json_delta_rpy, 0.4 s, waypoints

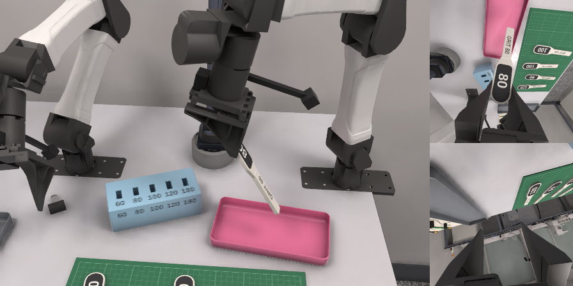R 291 -317 113, 79 14 -60, -8 99 11, 75. L 217 57 213, 7 -22 -97, 99 -13 10, 35. Camera 797 65 693, -77 -6 -63, -8 100 0

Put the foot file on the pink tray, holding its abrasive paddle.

{"left": {"position": {"x": 9.2, "y": 57.2, "z": -42.1}, "rotation": {"roll": 5.5, "pitch": 4.2, "yaw": -5.4}, "grip": 0.45}}
